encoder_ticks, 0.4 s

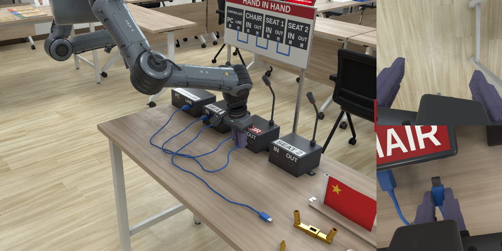R joints 14 49 -23 81 -65 -35 68, 457 -420 57, 19 5 -98, 26 -97 0, 16. L joints -26 -8 12 127 63 -91 -77, 249 350 105, 18 0 -98, 0 -100 0, 94. Torso joints 541. Camera -133 -1447 740, 32 83 -46, 93 -36 0
2208,2605,1785,2974,1308,1651,2821,16,1751,1956,2181,3496,2761,1017,1172,94,541

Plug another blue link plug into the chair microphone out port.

2212,2602,1782,2971,1308,1650,2816,0,1751,1955,2182,3496,2761,1017,1171,94,541
